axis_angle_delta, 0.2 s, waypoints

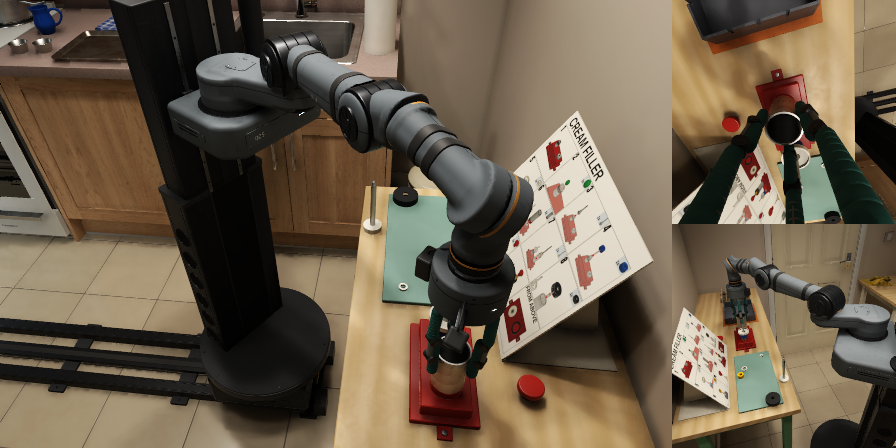R 702 -148 978, 0 0 -100, -45 -89 0, 50. Base. Camera 863 -567 1615, -51 55 -66, 75 66 -2

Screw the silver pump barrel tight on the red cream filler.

position: 0.0 -0.1 0.1; rotation: -0.03 -0.46 -0.89 0.5; gripper: 4.3
base: 0.0 0.0 0.0
